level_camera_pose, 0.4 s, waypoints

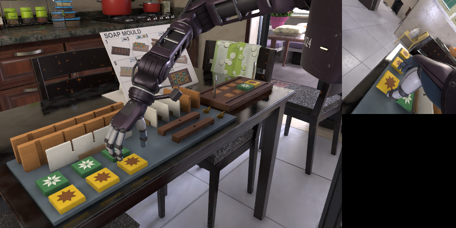R -98 344 545, 0 100 1, -68 1 -73, 61, tips 13 2 105, 17 76 106, 3 77 105, -11 77 102, -23 77 91. Base. Camera 1166, 0 42 91, 100 1 0
R475586386500600501432501427061t500500500i500500500m500500500r500500500l500500500 B500500500

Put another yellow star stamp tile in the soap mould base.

R475588386500600500432500427062m500501500l500501500
